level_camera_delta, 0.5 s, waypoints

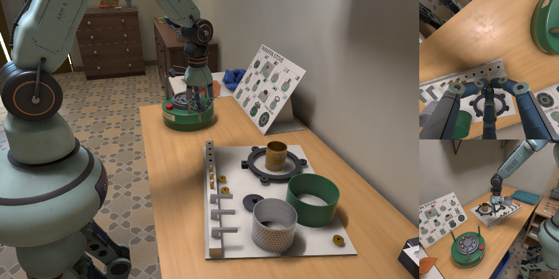R -39 442 909, 0 100 0, 72 0 69, 6, tips 0 -10 145, 10 6 145, -10 6 146. Base. Camera 644, 0 53 85, 100 1 0

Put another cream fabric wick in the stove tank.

R464451610501492500510t500520488i476487483m525482479 B500500500
